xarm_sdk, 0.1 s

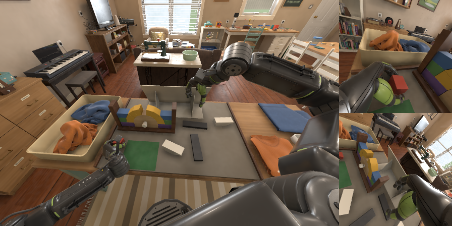R 430 -269 1077, -1 0 -100, 98 17 -1, 63, tips 15 8 124, 24 85 126, 6 86 126, -10 40 66, -21 40 59. L 511 131 813, 70 -31 -64, -41 -91 -1, 51, tips 15 -13 124, 24 -79 125, 6 -79 125, -10 -40 66, -21 -39 60. Base. Head -20 45. Camera 98 -29 1387, 66 -24 -71, -34 -94 0
right.set_servo_cartesian([430.4, -269.0, 1076.7, -179.3, -0.1, 99.9])
right.set_gripper_position(554)
right.move_thumb(15.2, 8.1, 124.4)
right.move_index(23.5, 85.4, 125.6)
right.move_middle(6.1, 85.8, 125.6)
right.move_ring(-9.9, 40.4, 66.0)
right.move_little(-21.4, 39.6, 59.1)
left.set_servo_cartesian([511.1, 130.5, 813.0, -179.4, -50.1, -24.7])
left.set_gripper_position(450)
left.move_thumb(15.1, -13.2, 124.5)
left.move_index(23.7, -78.9, 125.3)
left.move_middle(6.4, -79.2, 125.0)
left.move_ring(-9.7, -40.1, 66.2)
left.move_little(-21.5, -38.6, 60.0)
base.move(0.0, 0.0, 0.0)
head.move(-20.0, 45.0)

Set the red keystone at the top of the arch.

right.set_servo_cartesian([430.5, -268.9, 1076.7, -179.3, -0.1, 99.9])
right.move_thumb(14.4, 7.6, 124.4)
right.move_index(23.5, 85.6, 125.6)
right.move_middle(6.1, 85.6, 125.7)
right.move_little(-21.1, 40.3, 58.9)
left.set_servo_cartesian([510.9, 130.4, 812.8, -178.6, -50.0, -24.8])
left.set_gripper_position(377)
left.move_thumb(15.1, -17.2, 124.5)
left.move_index(23.7, -73.9, 125.3)
left.move_middle(6.4, -74.2, 125.0)
left.move_ring(-9.8, -40.2, 66.0)
left.move_little(-21.2, -39.1, 59.6)
base.move(-0.1, 0.1, 0.0)
